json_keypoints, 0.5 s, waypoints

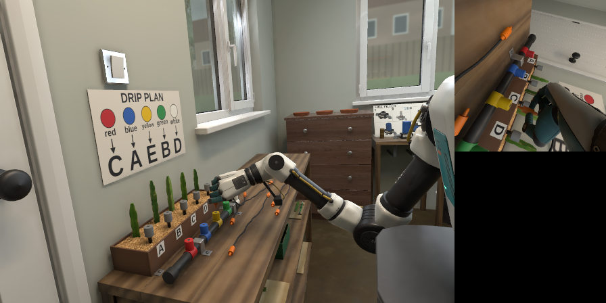R 656 -229 108, 89 -13 -43, 15 99 1, 1, tips 18 35 106, 19 57 108, 6 45 62, -10 43 56, -22 42 51. Base. Camera 206 465 409, 47 -86 -18, -88 -47 -8
{"arm": {"points": [549.2, -213.2, 159.4, 654.9, -239.4, 108.0, 658.1, -218.7, 108.2], "thumb": [18.4, 34.7, 106.0], "index": [18.6, 56.6, 107.8], "middle": [6.3, 44.7, 62.2], "ring": [-10.1, 42.8, 55.6], "little": [-21.8, 41.7, 50.8]}, "base": [0.0, 0.0, 0.000]}

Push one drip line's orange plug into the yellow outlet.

{"arm": {"points": [550.1, -214.1, 151.6, 656.4, -239.3, 100.9, 659.3, -219.5, 101.1], "thumb": [19.4, 46.8, 100.0], "index": [20.8, 44.6, 100.9], "middle": [6.3, 45.7, 60.2], "ring": [-10.1, 43.8, 53.6], "little": [-21.8, 42.7, 49.8]}, "base": [0.1, 0.2, 0.000]}
